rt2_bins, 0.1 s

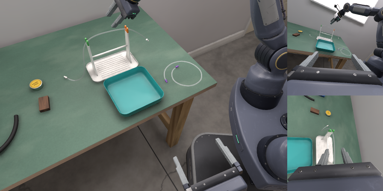R 691 -278 271, 61 -7 -79, 48 -76 44, 40. L 392 212 215, 35 -92 -19, -89 -39 24, 110. Camera 523 408 726, 4 -59 -81, -100 -7 0

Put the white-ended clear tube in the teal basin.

0 131 127 122 128 128 128 162 128 128 128 128 128 128 0
